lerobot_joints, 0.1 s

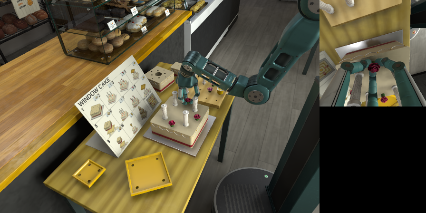R joints 23 10 103 -25 -88 -137, 419 -182 83, -3 8 -100, -34 94 9, 12, tips 0 -13 152, 14 8 152, -12 7 152. Torso joints 749. Base. Camera 442 666 782, 10 -75 -65, -100 -7 -7
{"j1.pos": 22.7, "j2.pos": 10.2, "j3.pos": 102.5, "j4.pos": -25.0, "j5.pos": -87.8, "j6.pos": -137.3, "grip.pos": 8, "thumb_x.pos": 0.0, "thumb_y.pos": -12.9, "thumb_z.pos": 151.6, "index_x.pos": 13.8, "index_y.pos": 8.0, "index_z.pos": 151.8, "middle_x.pos": -11.6, "middle_y.pos": 6.7, "middle_z.pos": 152.3, "t1.pos": 749.2, "forward.pos": 0.0, "left.pos": 0.0, "turn_left.pos": 0.0}

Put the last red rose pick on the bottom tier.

{"j1.pos": 22.7, "j2.pos": 10.2, "j3.pos": 102.5, "j4.pos": -25.0, "j5.pos": -87.8, "j6.pos": -137.3, "grip.pos": 8, "thumb_x.pos": 0.0, "thumb_y.pos": -13.9, "thumb_z.pos": 151.6, "index_x.pos": 14.8, "index_y.pos": 8.0, "index_z.pos": 151.8, "middle_x.pos": -12.6, "middle_y.pos": 6.7, "middle_z.pos": 152.3, "t1.pos": 749.2, "forward.pos": 0.0, "left.pos": 0.0, "turn_left.pos": 0.0}
